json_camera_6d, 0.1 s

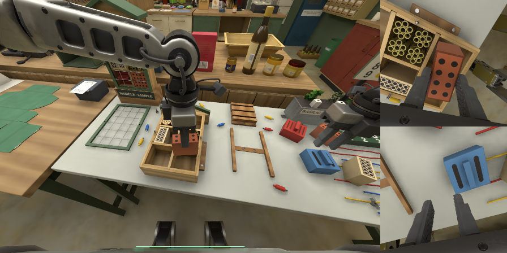R 406 51 378, -3 72 69, 97 19 -16, 30. L -15 30 355, 1 72 69, 7 69 -72, 36. Base. Head 0 49. Camera 444, 0 -66 -75
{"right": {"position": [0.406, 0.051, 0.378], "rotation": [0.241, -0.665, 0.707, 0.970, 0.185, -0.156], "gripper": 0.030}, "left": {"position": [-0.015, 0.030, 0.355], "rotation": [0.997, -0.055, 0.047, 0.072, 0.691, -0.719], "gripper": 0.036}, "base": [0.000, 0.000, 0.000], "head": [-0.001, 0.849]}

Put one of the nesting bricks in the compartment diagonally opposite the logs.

{"right": {"position": [0.446, 0.061, 0.383], "rotation": [0.131, -0.737, 0.664, 0.991, 0.100, -0.085], "gripper": 0.030}, "left": {"position": [-0.016, 0.036, 0.361], "rotation": [0.992, 0.097, -0.084, -0.128, 0.741, -0.659], "gripper": 0.027}, "base": [0.000, 0.000, 0.000], "head": [-0.001, 0.847]}
